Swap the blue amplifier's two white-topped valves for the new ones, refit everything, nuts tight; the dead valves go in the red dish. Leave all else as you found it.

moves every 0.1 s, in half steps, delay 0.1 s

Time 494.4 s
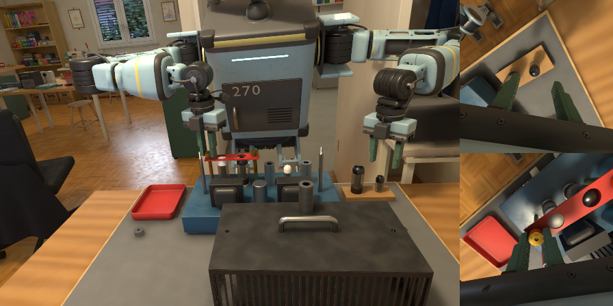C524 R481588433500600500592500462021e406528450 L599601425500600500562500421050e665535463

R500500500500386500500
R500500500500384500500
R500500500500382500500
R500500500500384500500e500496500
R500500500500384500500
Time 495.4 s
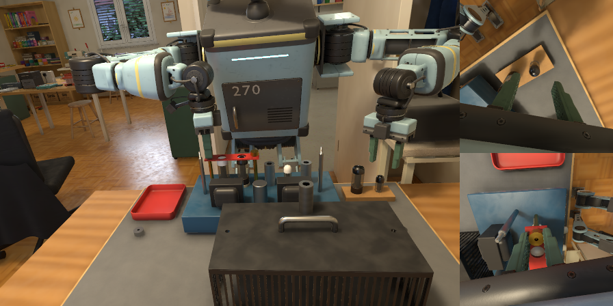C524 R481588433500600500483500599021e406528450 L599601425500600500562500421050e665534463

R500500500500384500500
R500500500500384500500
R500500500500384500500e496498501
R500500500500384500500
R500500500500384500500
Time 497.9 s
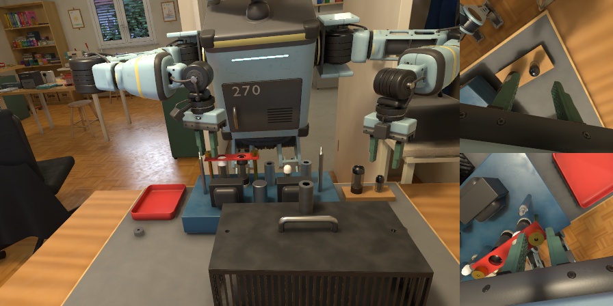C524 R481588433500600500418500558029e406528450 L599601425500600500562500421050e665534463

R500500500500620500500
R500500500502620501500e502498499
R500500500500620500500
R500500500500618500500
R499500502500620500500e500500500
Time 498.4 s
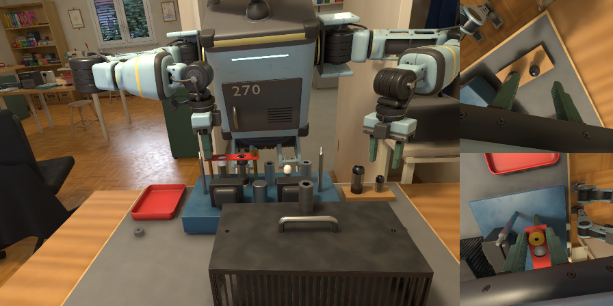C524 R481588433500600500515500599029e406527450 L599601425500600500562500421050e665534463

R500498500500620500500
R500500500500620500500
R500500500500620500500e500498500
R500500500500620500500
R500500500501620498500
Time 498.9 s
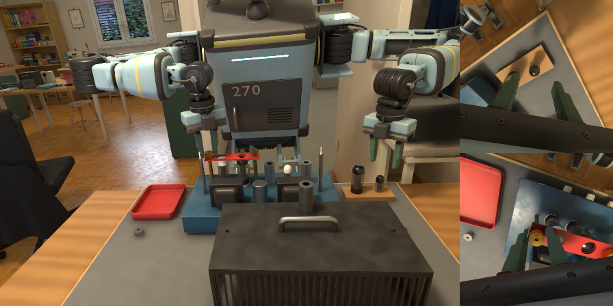C524 R481587433500600500595500531029e406528450 L599601425500600500562500421050e665534463

R500502500501618498500e499500502
R501500498500618500500
R500498500500620500500
R500500500502620501500e502500499
R500500500500616500500
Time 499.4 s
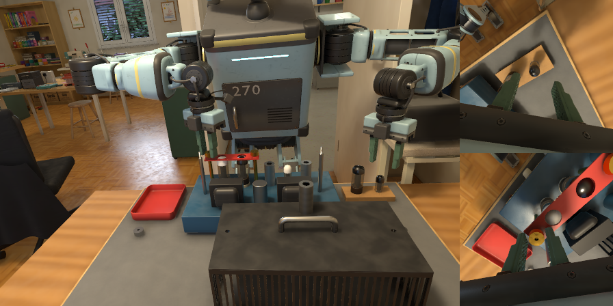C524 R481587433500600500571500429029e406528450 L599601425500600500562500421050e665534463

R500500500500580500500
R500500500500534500500
hold
hold
R500500500500452500471
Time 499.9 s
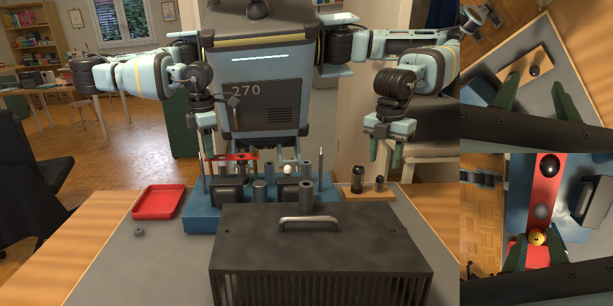C524 R481587433500600500530500405029e406528450 L599601425500600500562500421050e665534463

R500500500500404500500e500496500
R500500500500384500500
R500500500500384500500
R500500500500386500500e500498500
R500500500500384500500
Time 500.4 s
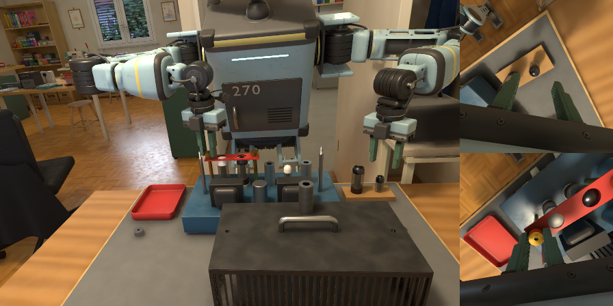C524 R481587433500600500593500462022e406528450 L599601425500600500562500421050e665534463

R500500500500384500500
R500500500500384500500e502498499
R500500500500384500500
R500500500500384500500
R500500500500384500500e500498500
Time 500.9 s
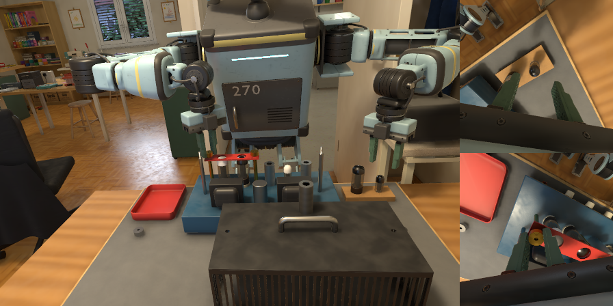C524 R481587433500600500578500563022e406528450 L599601425500600500562500421050e665534463

R500500500500386500500
R500500500500384500500
R500500500500384500500e496498501
R500500500500384500500
R500500500500386500500
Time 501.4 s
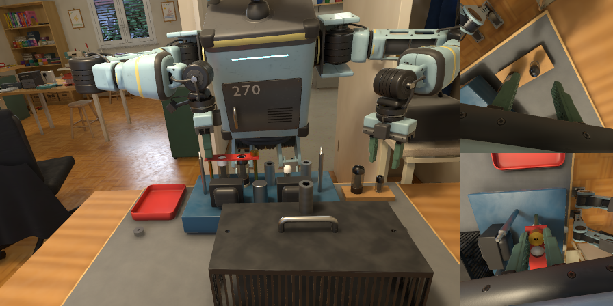C524 R481587433500600500483500598022e406528450 L599602425500600500562500421050e665534463

R500500500500384500500e500496500
R500500500500384500500
R500500500500384500500
R500500500500384500500e498498501
R500500500500384500500
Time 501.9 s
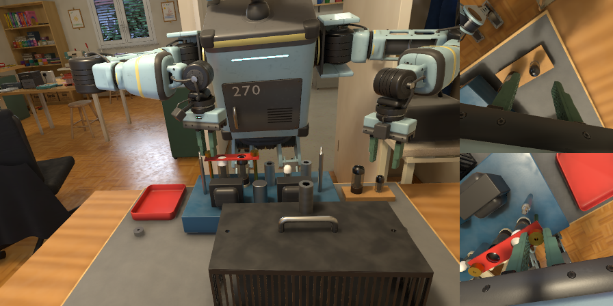C524 R481587433500600500406500533022e406528450 L599601425500600500562500421050e665534463

R500500500500384500500
R500498500500384500500e498498501
R500496500500384500500
R500496500500388500500
R500498500500424500500
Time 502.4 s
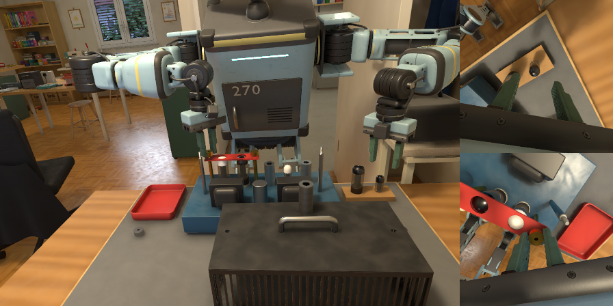C524 R481587433500600500426499433022e406527450 L599601425500600500562500421050e665534463

R500498500500468500500
hold
R500500500
hold
R501486498
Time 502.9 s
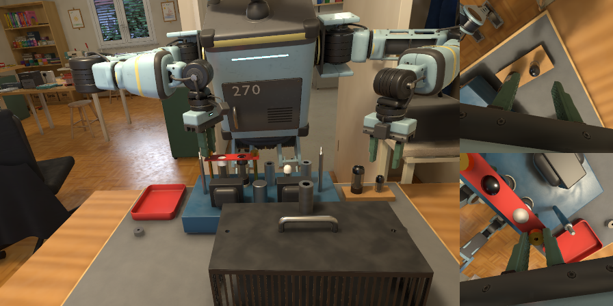C524 R481587433500600500445500417022e406527450 L599601425500600500562500421050e665534463

R501466498e502476501
R504448487501510498500e504466499
R508440471500524500500e510466493
R515452456500554500500e523472484
R518472447500586500500e527478481
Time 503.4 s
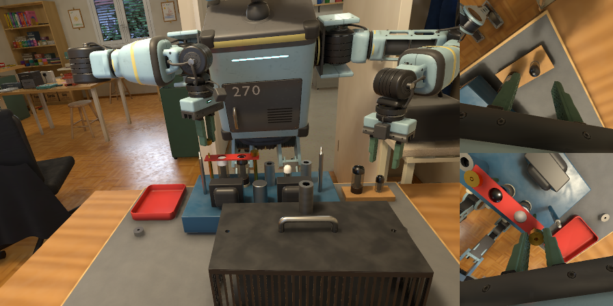C524 R482575429500600500434500425022e407522450 L599601426500600500562500421050e665535463

R522494433500604500500e533492474
R523510421500606500500e543496469
R523516423500606500500
R521520435500606500500
R520526439500606500500
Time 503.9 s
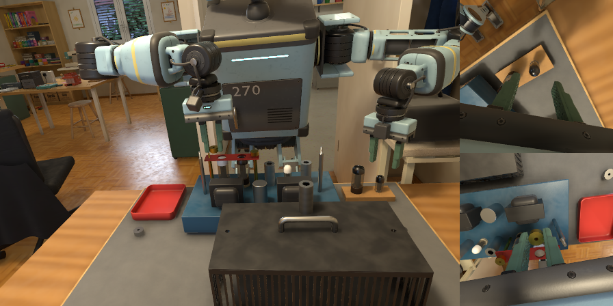C524 R488576410500600501400500510022e416519442 L599601425500600500562500421050e665534463

R519532437498606501500e540506476
R519536435498606501500e542506477
R521534435498606499500e545514476
R520536439500606500500e544520478
R519534441500608500500e545516480
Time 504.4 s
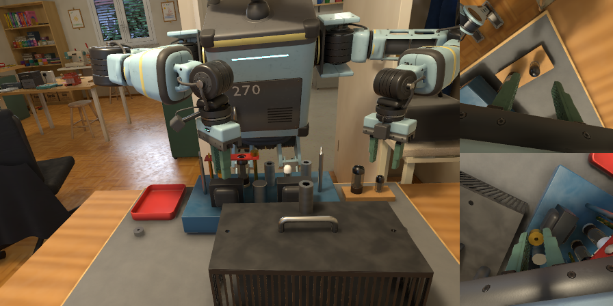C524 R493585393500600500454500589022e427522436 L599602426500600500562500421050e665534463

R517530451498598499500e541514483
R512532460498586499500e533516487
R509534469500556500500
R508534473
R505534485
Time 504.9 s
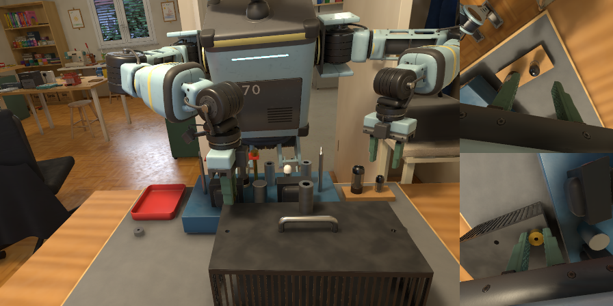C524 R497593382500600501524499597022e438527431 L599601425500600500562500421050e665534463

R502524492
R501512498
hold
R499506502500500500500
hold
R500500500
hold
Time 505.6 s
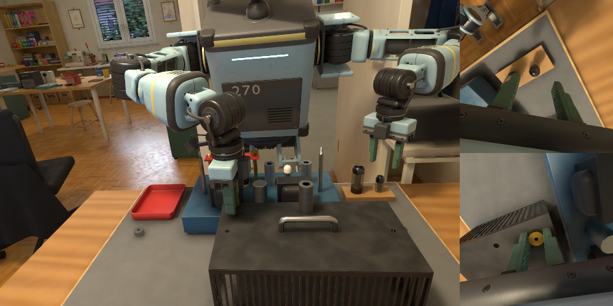C524 R497597380500600500524500597022e440530430 L599601426500600500562500421050e665534463

hold
R500500500
R500500500500500500528
hold
hold
hold
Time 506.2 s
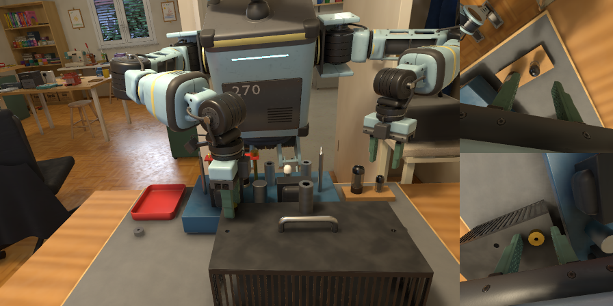C524 R497597380500600500524500597050e440530430 L599601425500600500562500421050e665534463

hold
R499490502
R500472506
R507456519500512500500
R512450537500528500500
R516458546500552500500
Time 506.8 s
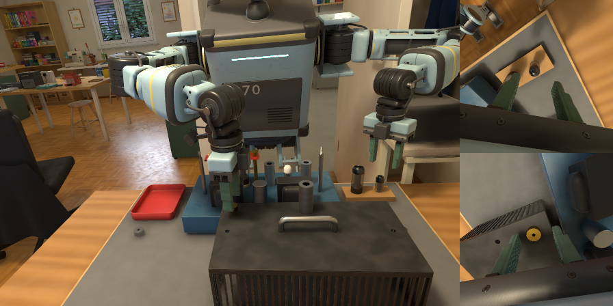C524 R498592382500600500527500596050e439527431 L599601425500600500562500421050e665534463

R515472548500580500500e486474506
R516484551500594500500e490474505
R519488558502596501500e488480507
R519488562502594499500e490484505
R519488564501594498500e492478506
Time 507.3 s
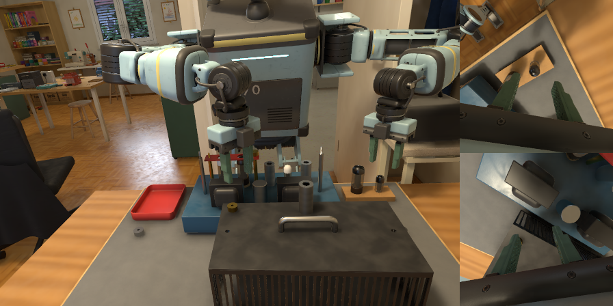C524 R502585395500600500583500557050e435521432 L599601425500600500562500421050e665534463

R520488566500592500500
R520488566500592500500
R521488564502592499500
R521486564502592499500e505472504
R522486567501596498500e518434509 Le500500500
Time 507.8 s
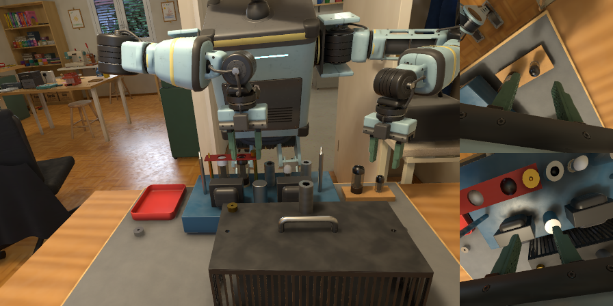C524 R508581413500600500597500475050e434516434 L599601426500600500562500421050e665534463

R523486569500598500500e536396519
R519490558502582501500e537406521
R513490541502562501500e525442516
R506496523501536498500
R502498509
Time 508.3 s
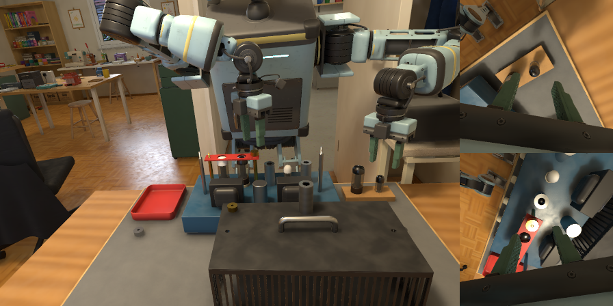C524 R513578428500600500552500415050e441496438 L599601426500600500562500421050e665534463

hold
hold
R500522500502502501479
R500542500
R498548499500502500500
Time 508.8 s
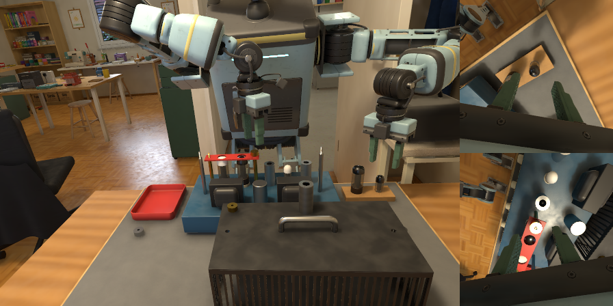C524 R513580430500600500546500411041e441496437 L599601426500600500562500421050e665534463

R498542499
R500526500500502500500
hold
hold
R500500500
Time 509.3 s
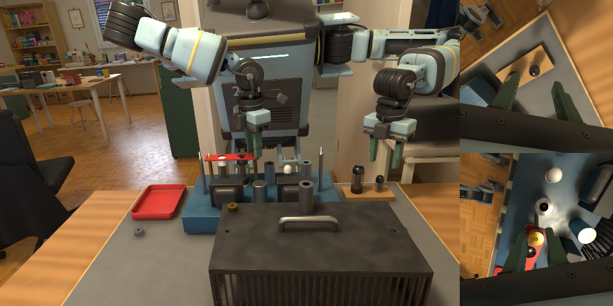C524 R513588430500600500545500411029e443501435 L599601425500600500562500421050e665534463

R500500500500492500471
R500500500500450500500e498502499
R500500500500404500500
R500500500498382499500
R500500500498378499500e495516496
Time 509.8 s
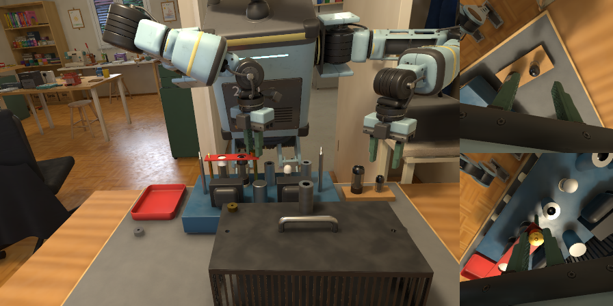C524 R513588430500600501581500441021e442502435 L599601425500600500562500421050e665534463

R500500500500380500500
R500500500500380500500
R500500500500380500500e495518496
R500500500500378500500
R500500500500378500500e499512498
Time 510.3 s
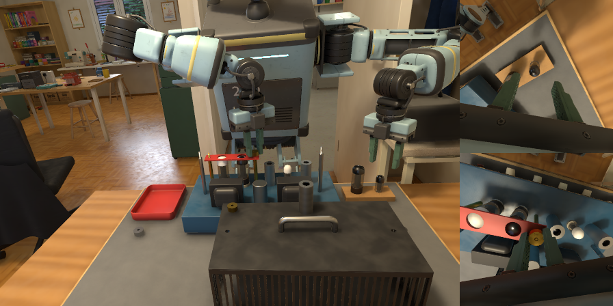C524 R513588430500600500589500546021e440507434 L599601425500600500562500421050e665534463

R500500500498378499500
R500500500498378499500
R500500500500378500500e494508498
R500500500500380500500
R500500500498380499500
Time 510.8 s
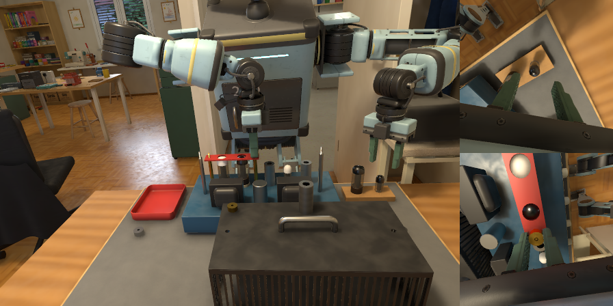C524 R513588430500600500497500600021e439511433 L599601425500600500562500421050e665534463

R500500500498382499500e496510499
R500500500498382499500
R500500500498384499500
R500500500498384499500e498506499
R500500500500384500500
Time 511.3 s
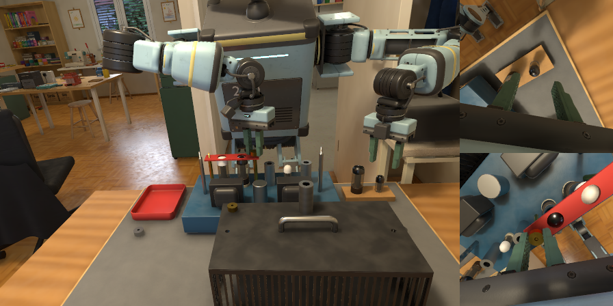C524 R513588430500600500410500543021e438514432 L599601425500600500562500421050e665534463

R500500500500384500500
R500500500500384500500e498506499
R500500500500384500500
R500500500500386500500
R500500500500386500500e498506499
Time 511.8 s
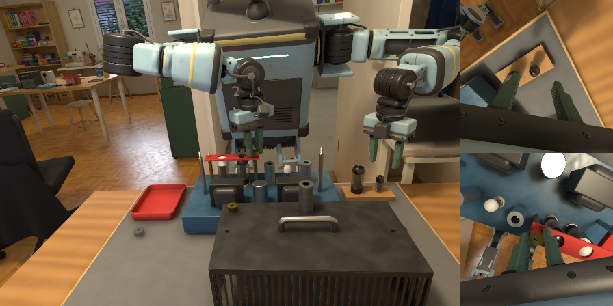C524 R513588430500600500418500442021e438516432 L599601425500600500562500421050e665534463

R500500500500410500500
R500500500500456500500
hold
R500500500500498500500
hold
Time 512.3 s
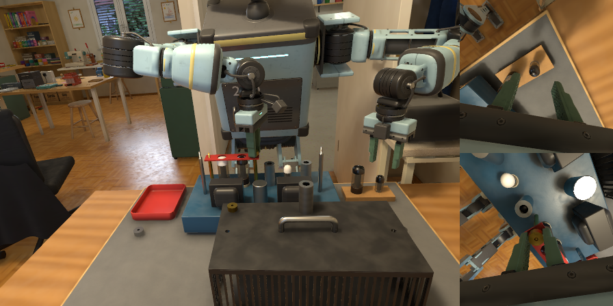C524 R513588430500600500458500409021e437517432 L599601425500600500562500421050e665534463

hold
R500500500500510500510
R500500500500524500508
R500500500500562500500e502494501
R500500500500598500500
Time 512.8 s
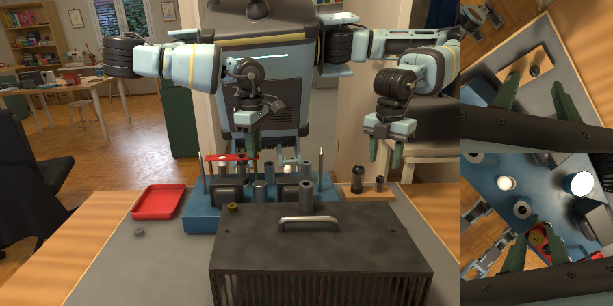C524 R513588430500600500446500416029e437517432 L599601425500600500562500421050e665534463

R500500500500614500500e504490501
R500502500500618500500
R500500500500620500500e504488501
R500500500500620500500
R500498500500618500500
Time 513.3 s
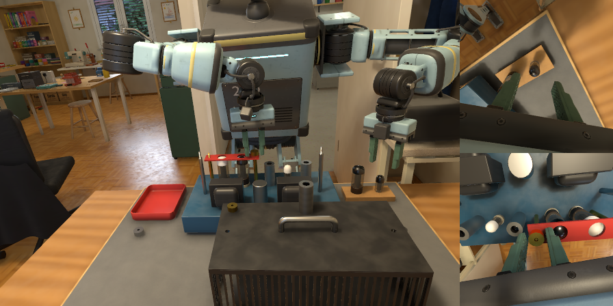C524 R513588430500600500400500507029e438515432 L599602425500600500562500421050e665534463

R500500500500618500500e504490501
R500500500500620500500
R500500500500618500500e506484502
R500500500500618500500
R500500500500620500500
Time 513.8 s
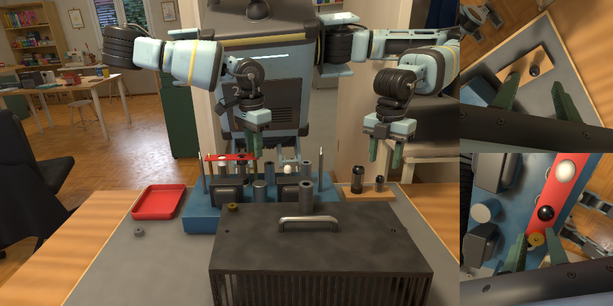C524 R513588430500600500460500592029e439512433 L599602425500600500562500421050e665534463

R500500500500620500500e502488501
R500500500500620500500
R500498500501620498500e505484504
R500500500502620499500
R500500500502620501500e503482503
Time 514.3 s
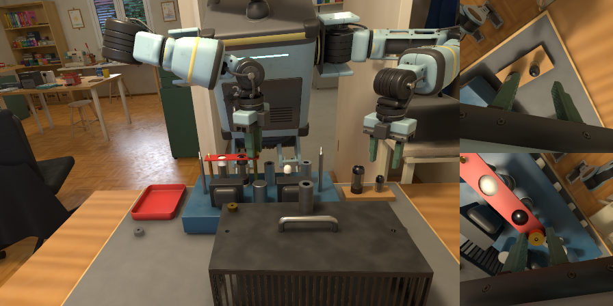C524 R513588430500600500564500577029e439509433 L599601425500600500562500421050e665534463

R500502500500620500500
R500498500500620500500e505484504
R500500500500618500500
R501500498500618500500e507480504
R500500500500620500500
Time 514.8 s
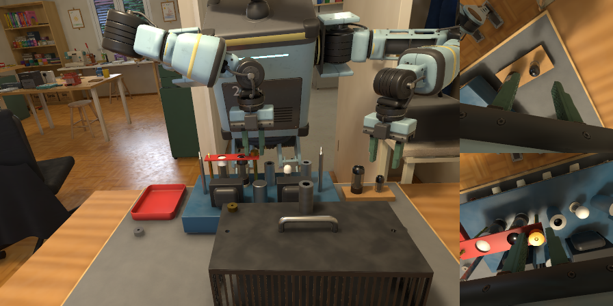C524 R513588430500600500597500477029e441505434 L599601425500600500562500421050e665534463

R500500500500620500500e505478506
R500500500501610498500
R500500500501570498500
R500500500500528500500
hold
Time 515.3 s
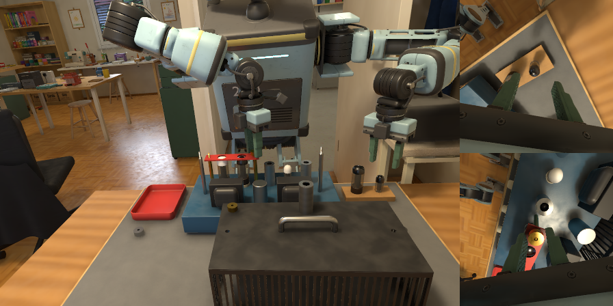C524 R513588430500600500545500411029e442501435 L599601425500600500562500421050e665534463

hold
R500498500500448500471e498502499
R500500500500400500500
R500500500500382500500
R500500500500378500500e491522495
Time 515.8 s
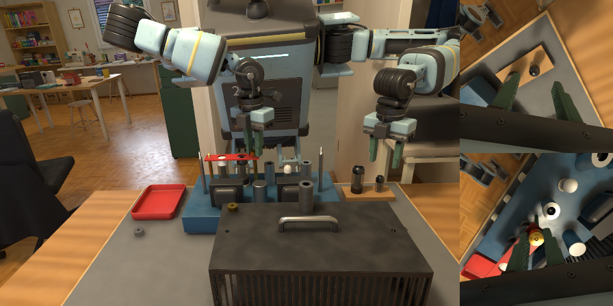C524 R513588430500600500580500440022e442502435 L599601426500600500562500421050e665534463

R500500500500378500500
R500500500500378500500e497514497
R500500500498380499500
R500500500498378499500
R500500500500378500500e492512498
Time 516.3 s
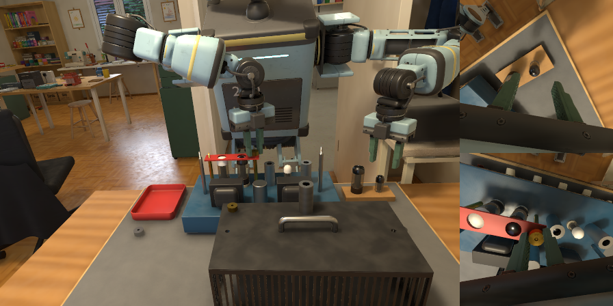C524 R513588430500600500589500546022e440507434 L599601425500600500562500421050e665534463

R500500500500380500500
R500500500500378500500
R500500500500378500500e499512498
R500500500500378500500
R500500500500378500500e496508499
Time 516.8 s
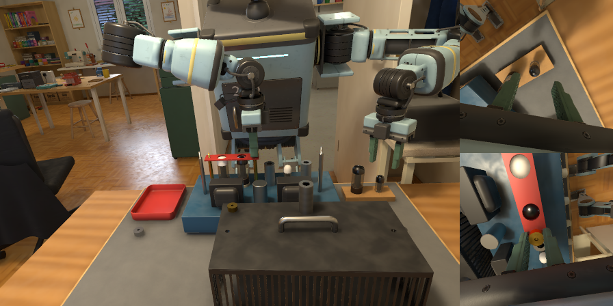C524 R513588430500600500497500600022e439511433 L599602425500600500562500421050e665534463

R500500500500380500500
R500500500498382499500
R500500500498386499500e498508499
R500500500498384499500
R500500500500384500500
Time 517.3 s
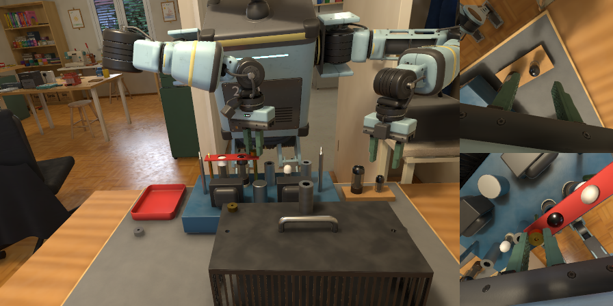C524 R513588430500600500410500544022e438514433 L599601425500600500562500421050e665534463

R500500500500384500500e498504499
R500500500500384500500
R500500500500384500500
R500500500500384500500e498506499
R500500500500384500500
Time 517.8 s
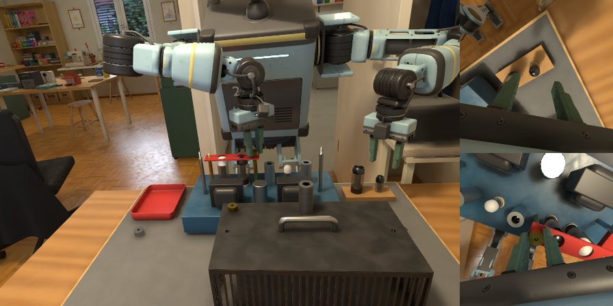C524 R513588430500600500419500442022e437516432 L599601425500600500562500421050e665534463

R500500500500410500500
R500500500500456500500
R500502500500488500500
hold
hold
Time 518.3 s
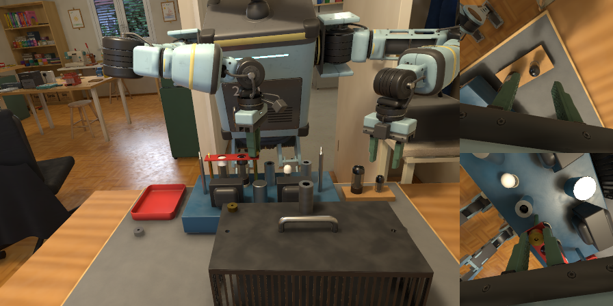C524 R513588430500600500458500409022e437518432 L599601426500600500562500421050e665534463

R500502500500510500510
R500502500500526500507
R500500500500562500500e502492501
R500498500500598500500
R500498500500614500500e499486502
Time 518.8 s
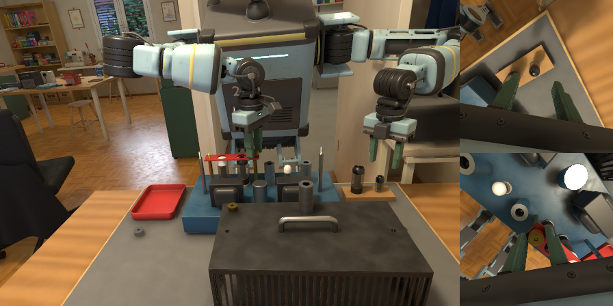C524 R513588430500600500431500428029e437517432 L599601425500600500562500421050e665534463

R500500500500618500500
R500500500500620500500
R500502500500620500500e502492501
R500500500500620500500
R500498500500618500500e506486502
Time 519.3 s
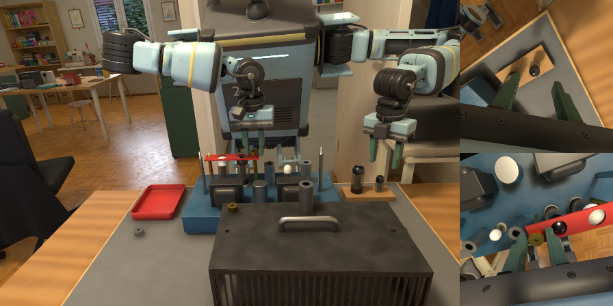C524 R513588429500600500404500529029e438515432 L599602425500600500562500421050e665534463

R500500500500618500500
R500500500500620500500e504490501
R500502500500620500500e504486501
R500498500500618500500
R500500500500620500500e504490501
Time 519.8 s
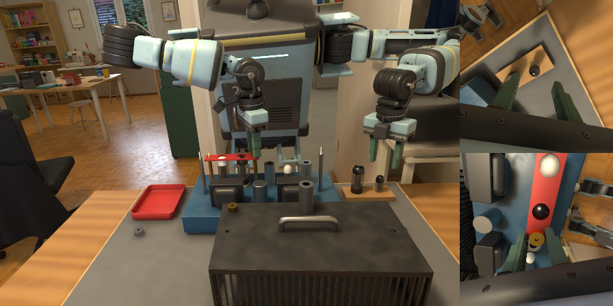C524 R513588430500600500482500598029e439512433 L599602425500600500562500421050e665534463

R500500500500620500500
R500500500501620498500e505484504
R500500500501620498500
R500500500502620501500e503482503
R500500500502620501500
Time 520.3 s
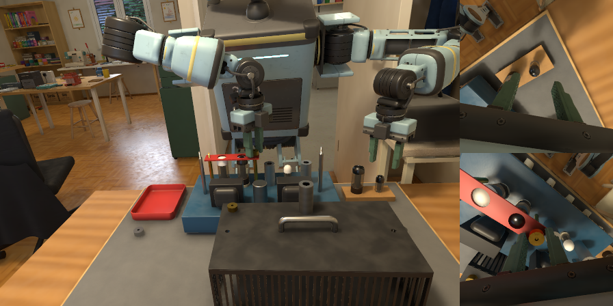C524 R513588430500600500580500560029e440508433 L599601425500600500562500421050e665534463

R500500500500620500500
R500500500500618500500e505484504
R500498500500620500500
R500498500500620500500e509480505
R500500500501620498500
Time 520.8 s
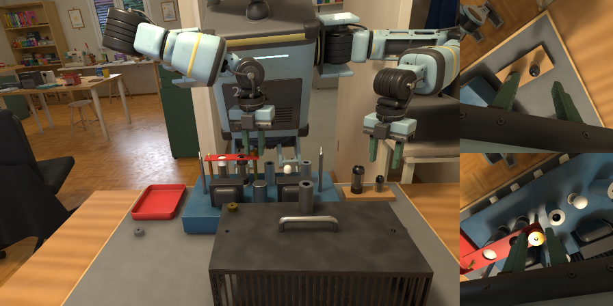C524 R513588430500600500590500456029e441504434 L599601425500600500562500421050e665534463

R500500500500610500500e509480505
R500500500500570500500
hold
hold
hold
